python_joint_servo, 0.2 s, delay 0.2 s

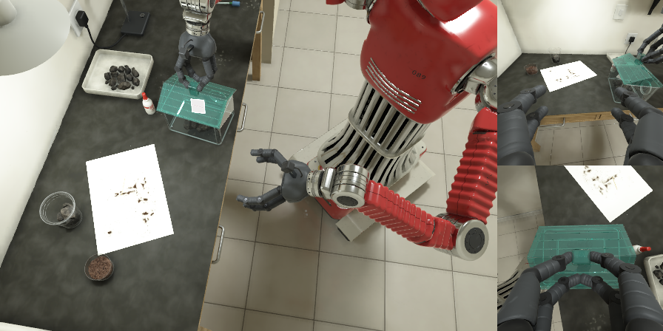R joints 91 53 -52 96 -96 98 -86, 616 -301 940, 31 22 -93, 57 -82 -1, 19, tips 19 -16 146, 18 20 146, -18 5 142, -18 -5 142. L joints 74 34 -46 103 -112 54 -85, 672 32 959, 56 -72 -41, -78 -62 4, 103, tips 18 60 146, 18 -59 147, -18 -60 147, -18 60 147. Torso joints 259. Camera 887 331 1808, -24 -35 -90, -81 59 -1
right.servo_j([1.582, 0.925, -0.903, 1.671, -1.668, 1.703, -1.499])
right.gripper.move(0.019)
right.move_thumb(0.019, -0.016, 0.146)
right.move_index(0.018, 0.020, 0.146)
right.move_middle(-0.018, 0.005, 0.142)
right.move_ring(-0.018, -0.005, 0.142)
left.servo_j([1.289, 0.596, -0.805, 1.805, -1.952, 0.948, -1.479])
left.gripper.move(0.103)
left.move_thumb(0.018, 0.060, 0.146)
left.move_index(0.018, -0.059, 0.147)
left.move_middle(-0.018, -0.060, 0.147)
left.move_ring(-0.018, 0.060, 0.147)
torso.move(0.259)

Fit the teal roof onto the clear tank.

right.servo_j([1.574, 0.929, -0.905, 1.673, -1.670, 1.695, -1.502])
right.gripper.move(0.005)
right.move_thumb(0.019, 0.007, 0.136)
right.move_index(0.018, -0.013, 0.130)
right.move_middle(-0.018, -0.013, 0.131)
right.move_ring(-0.018, 0.014, 0.132)
left.servo_j([1.289, 0.595, -0.806, 1.803, -1.952, 0.948, -1.479])
left.gripper.move(0.104)
left.move_index(0.018, -0.060, 0.147)
